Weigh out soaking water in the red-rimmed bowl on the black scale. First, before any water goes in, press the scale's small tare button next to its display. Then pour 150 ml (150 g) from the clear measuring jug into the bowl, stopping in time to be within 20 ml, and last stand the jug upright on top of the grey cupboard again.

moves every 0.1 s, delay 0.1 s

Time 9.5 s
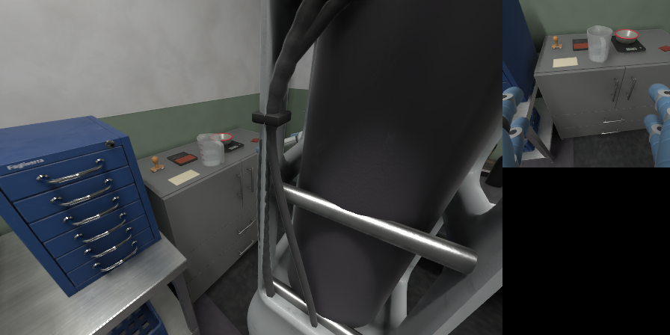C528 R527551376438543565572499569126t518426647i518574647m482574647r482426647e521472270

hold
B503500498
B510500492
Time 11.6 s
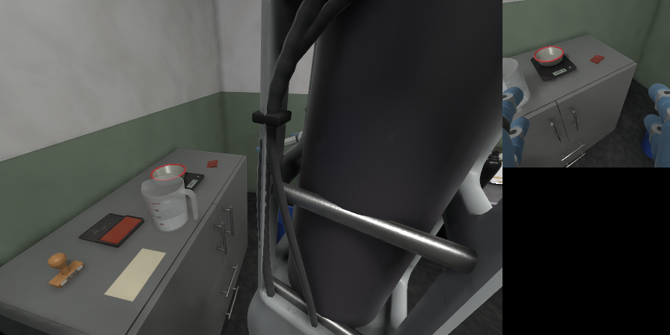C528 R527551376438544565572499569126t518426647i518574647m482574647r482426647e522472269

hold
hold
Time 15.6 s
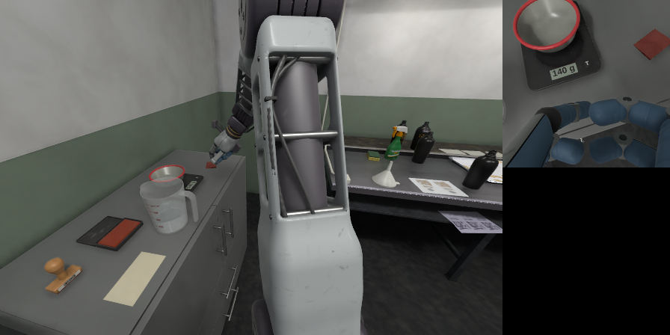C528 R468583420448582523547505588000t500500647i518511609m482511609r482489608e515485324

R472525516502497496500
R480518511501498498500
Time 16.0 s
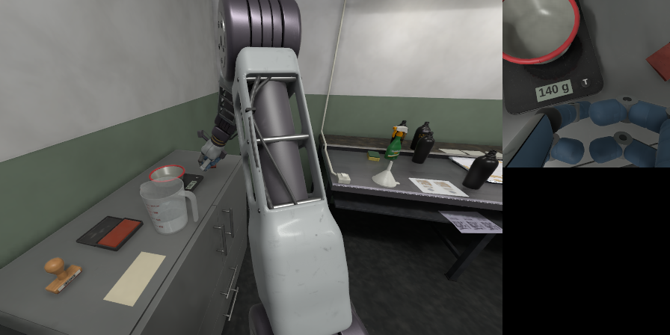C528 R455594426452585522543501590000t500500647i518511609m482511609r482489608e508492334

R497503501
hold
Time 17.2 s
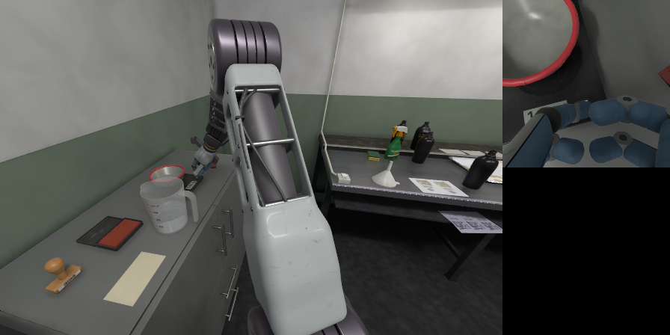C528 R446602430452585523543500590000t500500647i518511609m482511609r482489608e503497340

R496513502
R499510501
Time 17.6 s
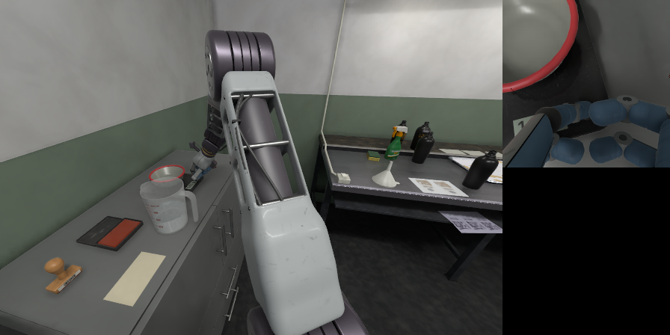C528 R445607431452585523543500590000t500501646i518511609m482511609r482489608e501500343

hold
Rt500499501
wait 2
R501500500t500498501
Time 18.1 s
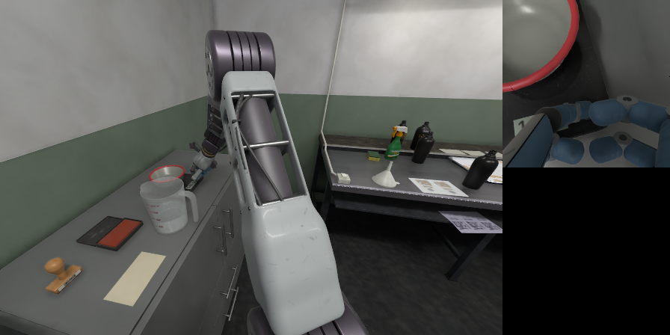C528 R445607431452584523543500590000t500501646i518511609m482511609r482489608e501500343

R502494499
R504481497
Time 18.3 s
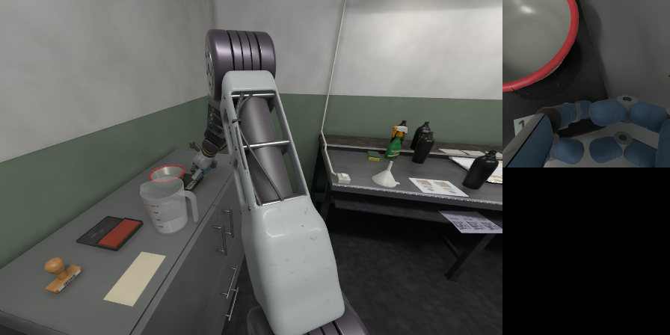C528 R445606431452585523543500590000t500500647i518511609m482511609r482489608e501500342

R506469494
R510460486501499502500t500501499
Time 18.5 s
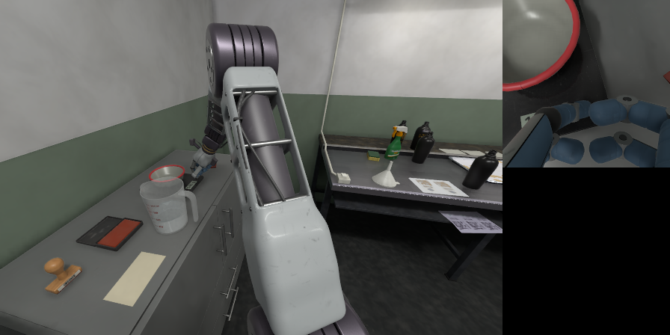C528 R446601430452585523543500590000t500499647i518511609m482511609r482489608e502498341

R513459477501497504500
R516460469502497505500
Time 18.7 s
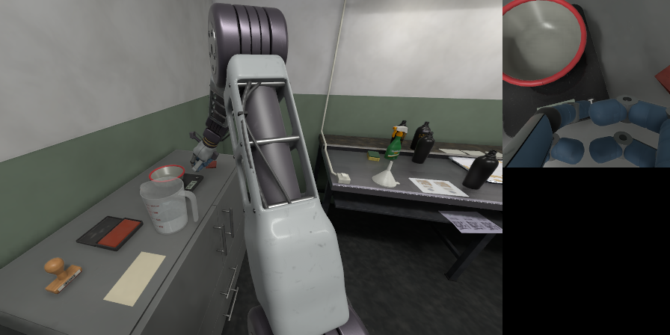C528 R448593426450583523542500591000t500500647i518511609m482511609r482489608e504494336

R516466463502496505500
R516468459502496506500
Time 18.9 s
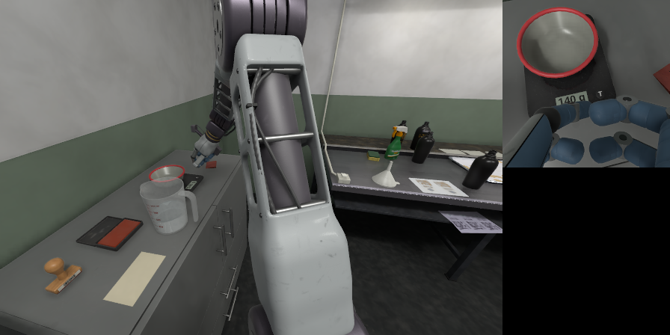C528 R452584419446581523540500592000t500500646i518511609m482511609r482489608e508488328

R515471458501496507500
R512475455502495508500
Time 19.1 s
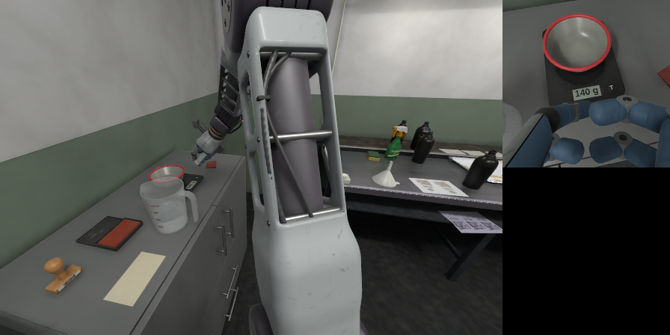C528 R455577410442578523537500593000t500500646i518511609m482511609r482489608e512482319

R510480453502495508500
R507484450502495508500
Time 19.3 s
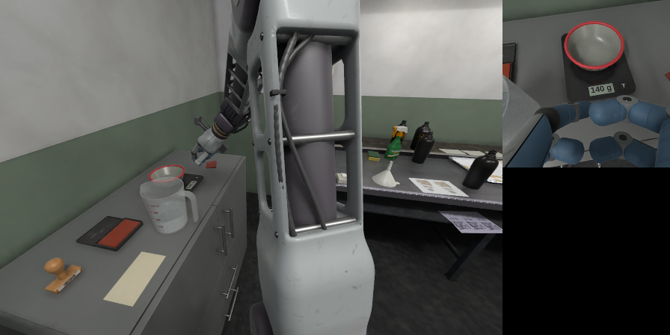C528 R457572400436574522534501594000t500500646i518511609m482511609r482489608e516478310

R505488449502494509500
R503493448503494509500
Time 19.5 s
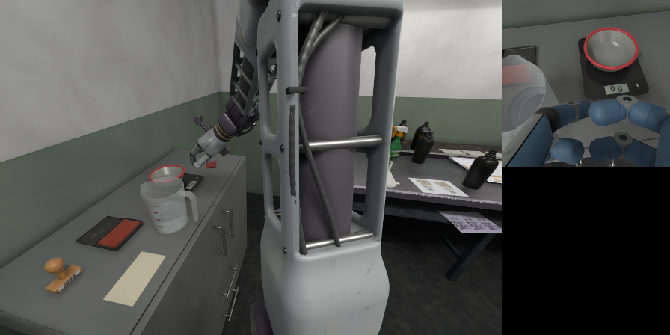C528 R459569389431569521530501595000t500500646i518511609m482511609r482489608e518475300

R501496449503494509500
R500497454502495508500
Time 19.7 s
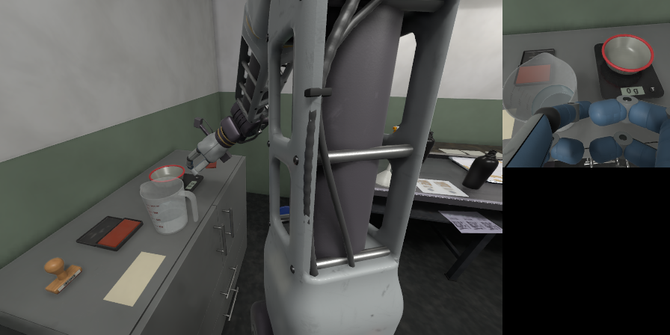C528 R459567378426564520526500597000t500500646i518511609m482511609r482489608e521473291

R500498462502496507500
R500499473501497505500
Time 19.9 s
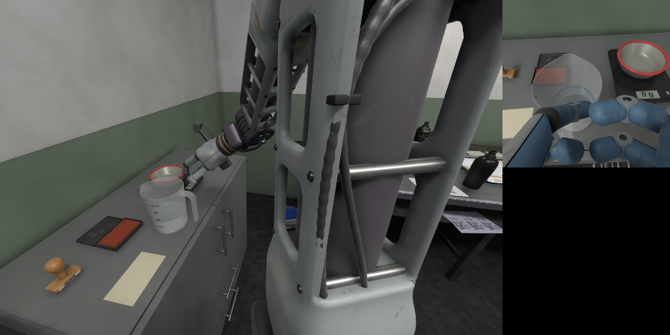C528 R459566369421559518523500597000t500500646i518511609m482511609r482489608e522472284

R500500484500498503500
R500500493
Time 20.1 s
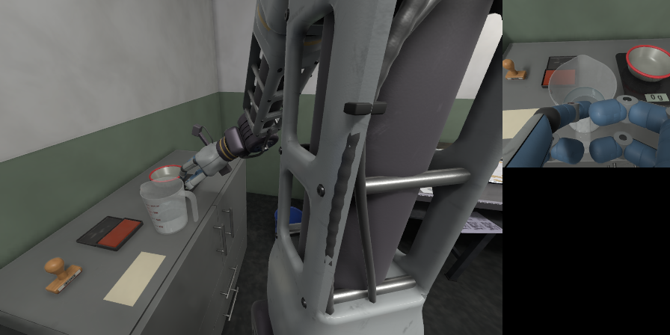C528 R459566363419556518521500598000t500500646i518511609m482511609r482489608e523472280

R500500498500499500500
hold
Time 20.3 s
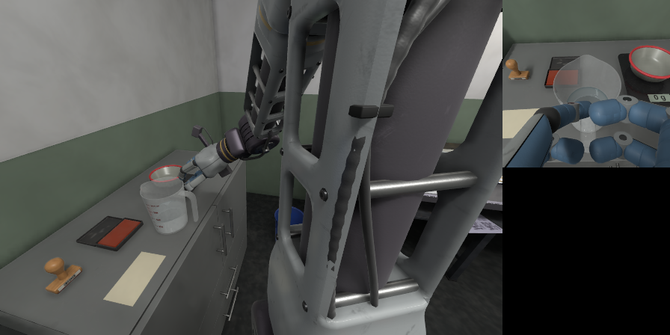C528 R459566362419556517521500598000t500500646i518511609m482511609r482489608e523472279

hold
Rt500499501r500500501
Rt502484505i500506512m500507512r500493512
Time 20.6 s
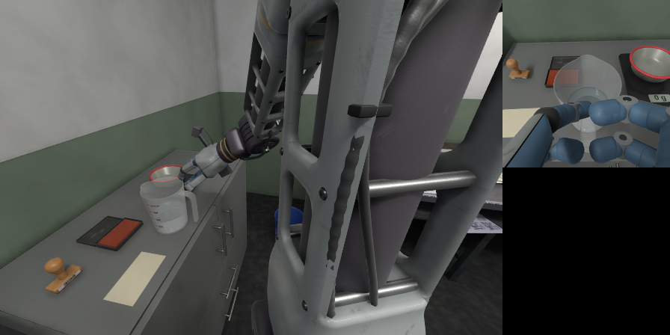C528 R459566362419556517520500598000t500500646i518511609m482511609r482489608e523472279

Rt507452506i500533531m500534531r500466531
Rt513423494i500571528m500568530r500432530
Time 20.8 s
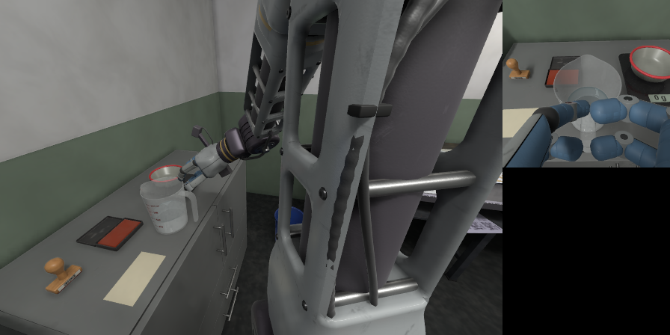C528 R459566362419556517520500598006t501492650i518514615m482514615r482486615e523472279

Rt514419478i500580510m500576512r500424512
Rt510447478i500559492m500563490r500437490
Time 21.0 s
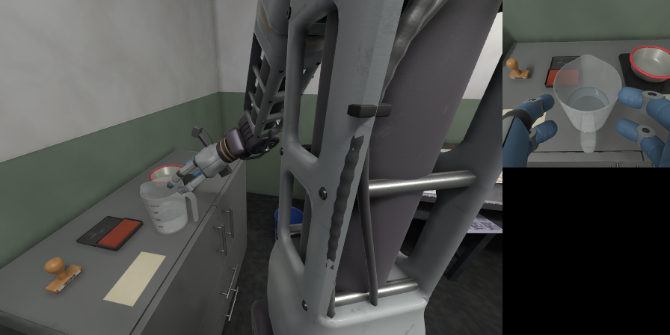C528 R459566362419556517520500598099t509441650i518556643m482555643r482445643e523472279

Rt505473483
Rt503489491i500512492
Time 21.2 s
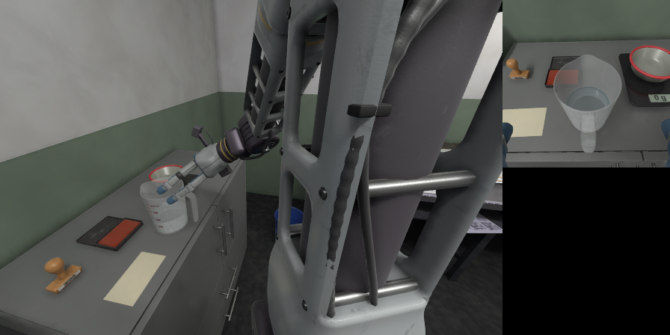C528 R459566362419556517520500598126t516406633i518594634m482594634r482406634e523472279

hold
hold
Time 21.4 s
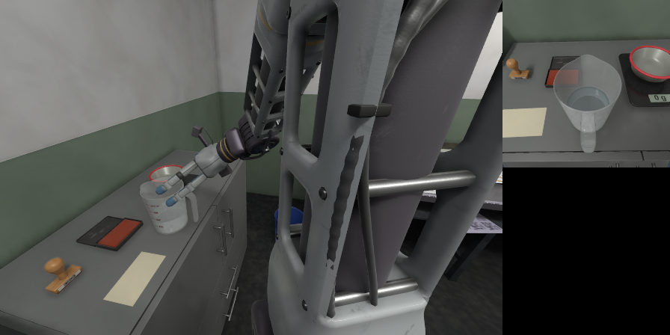C528 R459566362419556517520500598126t517400628i518598631m482601629r482398629e523472279

R497503500t501501501i500497502m500499501r500502501
R493508501t501505504i500492504m500494503r500506503
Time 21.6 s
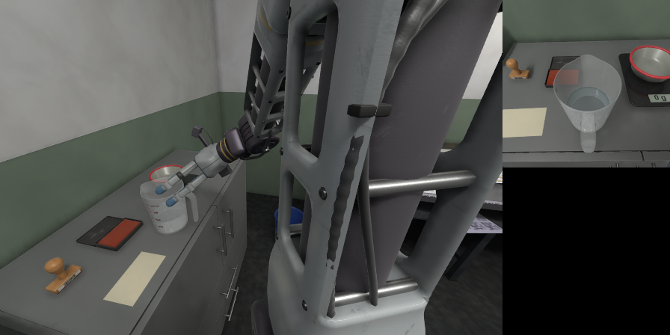C528 R459566362419556517520500598126t518399627i518601630m482602629r482398629e523472279

R486515504t500508507i500489507m500490505r500510505
R481521505500501500500t500511509i500488508m500488507r500510507
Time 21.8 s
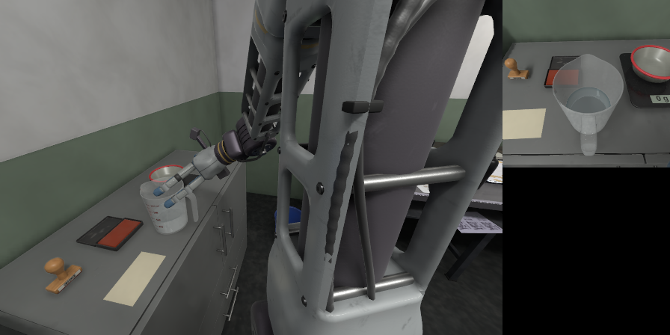C528 R457569363419556517520500598126t519402630i518595633m482598631r482403632e523472281

R477525506t500511509i500489508m500489507r500510507
R475526506t500512509i500489508m500489508r500511508
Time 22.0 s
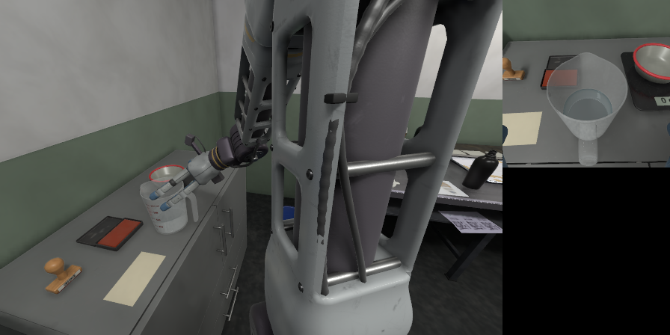C528 R452573364419556517521500598126t518409635i518589637m482591635r482409635e521473286

R476523506t500511508m500489508r500512508
R480518504t500511507i500494504m500489507r500512507
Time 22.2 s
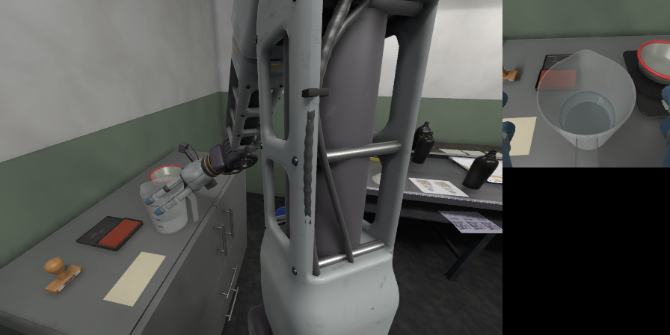C528 R447579365419556517521500598126t518416641i518583642m482585640r482415640e519474292

R486512503t500511505i500493504m500488506r500511505
R490508503t500504502i500492503m500494503r500506503
